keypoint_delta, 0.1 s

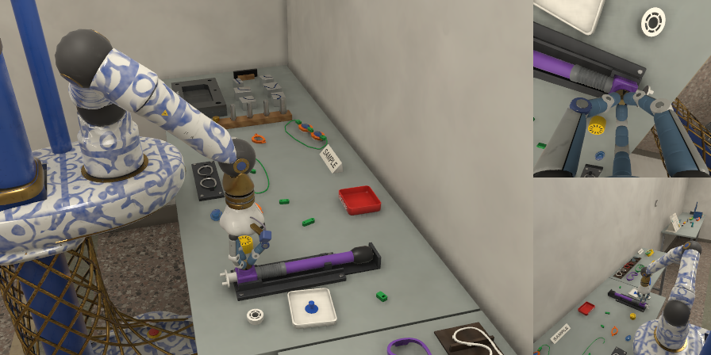R -82 749 936, 0 100 1, -100 0 -7, 7, tips 0 -12 146, 10 6 146, -10 5 146. Base. Camera 819, -2 50 86, 100 5 0

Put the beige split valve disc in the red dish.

R501485501494500499507500500t500509495i489493493m511494494 B500500500
